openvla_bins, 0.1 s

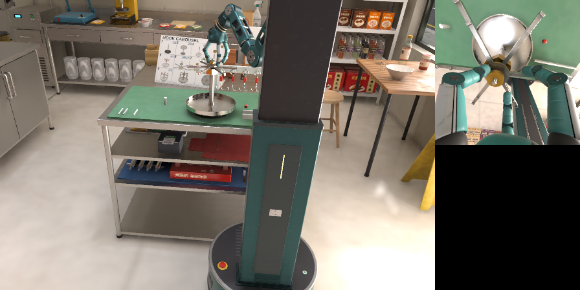R -3 -408 1704, -4 87 49, 92 22 -33, 64, tips 0 -44 153, 33 19 152, -33 19 152. Base. Camera 1558, 4 -87 -49

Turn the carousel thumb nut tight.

133 128 129 128 128 128 105 128 129 128 128 128 128 128 128 128 128 128 128
